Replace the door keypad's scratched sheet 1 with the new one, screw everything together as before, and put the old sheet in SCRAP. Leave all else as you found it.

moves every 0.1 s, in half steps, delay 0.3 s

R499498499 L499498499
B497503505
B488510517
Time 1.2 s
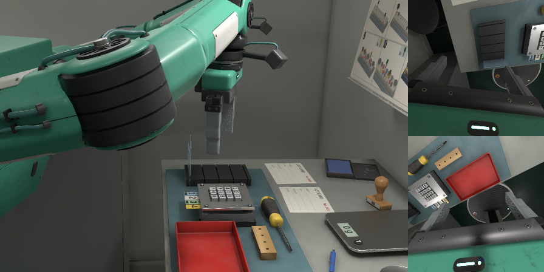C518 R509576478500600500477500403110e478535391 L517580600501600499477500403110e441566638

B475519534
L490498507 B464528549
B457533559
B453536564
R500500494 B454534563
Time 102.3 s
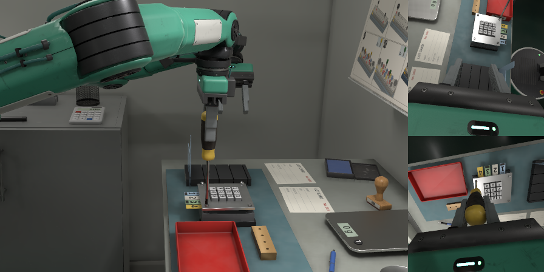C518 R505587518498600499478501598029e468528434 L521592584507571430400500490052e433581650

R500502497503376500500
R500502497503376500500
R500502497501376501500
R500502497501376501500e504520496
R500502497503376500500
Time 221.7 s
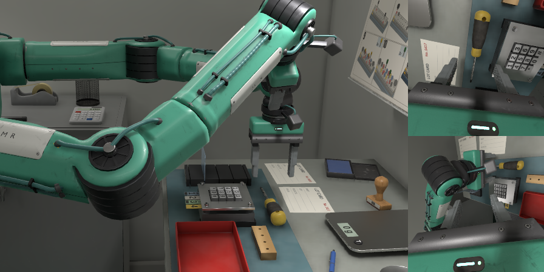C518 R534562513498572569515569429055e473569423 L542616540500600501400500490070e464563592

hold
hold
R499500501500500500500 L499498501
hold
L497506500500500500482
L497520497
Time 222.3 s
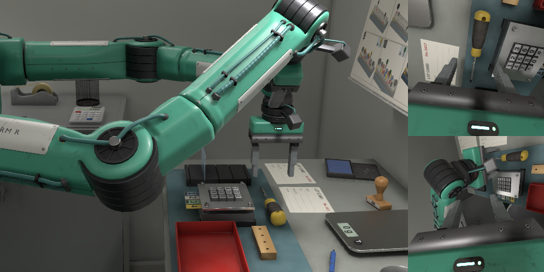C518 R535561514493571570507570429055e474568426 L542616540500600501400500490070e464563592

L498540493
L497558492500498500500
L497564492
L498556496
L497542500
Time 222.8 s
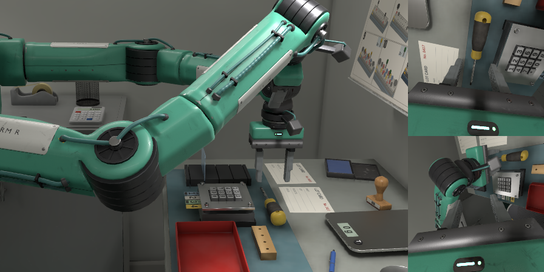C518 R535561514493571570507571429055e474568427 L542620540500600501400500490052e465565592

L497534503
L497522503
hold
L497500500
hold
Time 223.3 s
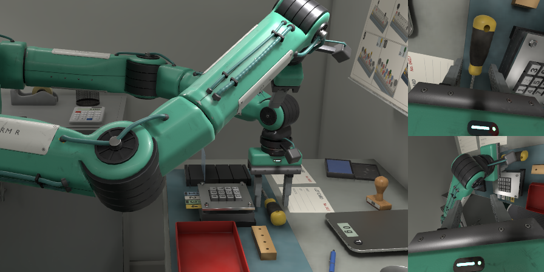C518 R535561514493571570507571429055e474568426 L542635539500600501401500489052e464573590

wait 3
L497498503
hold
L497498503
hold
hold
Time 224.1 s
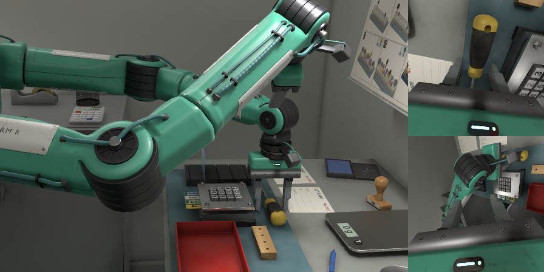C518 R535561514493571570507571429055e474568426 L542636539500600501401500489052e464574590

L499498501500500500460
L499498501500500500460
L497498500500500500460
L496498502500500500474
hold
hold
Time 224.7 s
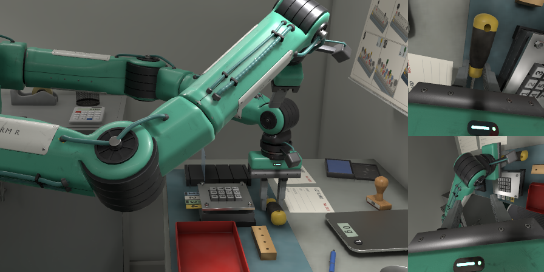C518 R535561514493571570507571429055e474568427 L542636539500600501401500489026e464574590

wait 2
L497480500
L497458500e501474496
L496428502496500499500
L493406502490500499500
L487394499473500499500
L480392498456500497500
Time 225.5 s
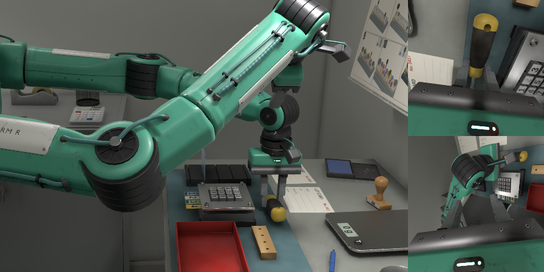C518 R535561514493571570507571429055e474568427 L542631539500600501401500489026e464569592

L474392498439500494500e475500598
Re500492500 L470392496431502495500
L469396498432502493500
L472406498439502494500
L479430499453500497500
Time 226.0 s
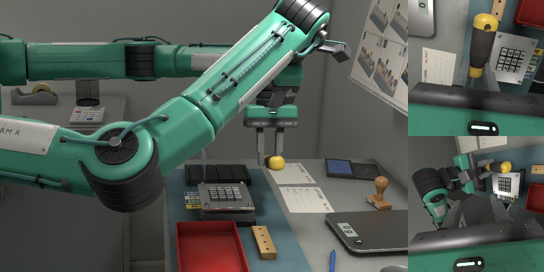C518 R535561514493571570507571430055e474568427 L539606538503596472401500489026e461565607

L487452499469500498500
L491476497484500499500
L496490499
hold
hold
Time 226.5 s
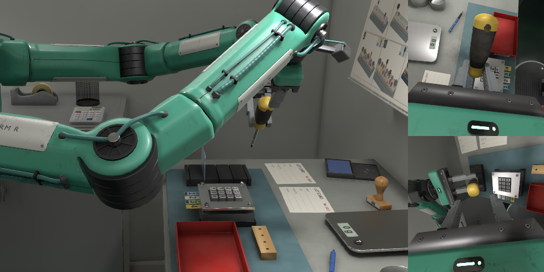C518 R535561514493571570507570429055e474567426 L533585538507573432401500490026e454572624

hold
hold
L497498497
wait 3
R496506516499500499500
R494516533496500499500
